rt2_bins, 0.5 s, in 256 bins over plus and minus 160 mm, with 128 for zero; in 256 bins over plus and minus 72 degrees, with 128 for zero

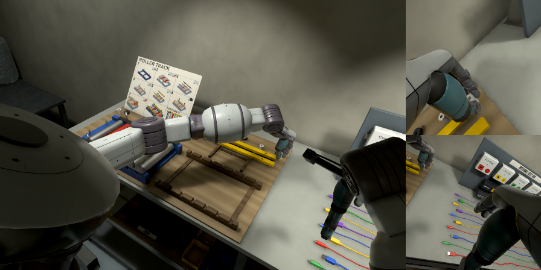R 636 -257 320, 0 0 -100, 100 0 0, 119, tips 21 -14 152, 30 130 154, 6 130 155. L 1014 72 71, 1 0 -100, -100 5 -1, 8, tips 21 -44 153, 30 -70 155, 5 -75 154. Base. Camera 128 -288 795, 59 56 -59, 72 -70 6

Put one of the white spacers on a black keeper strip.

0 128 128 128 128 128 128 0 128 128 128 128 128 128 128 128 128 51 179 145 128 128 105 255 129 124 127 128 130 127 129 129 128 128 128 128
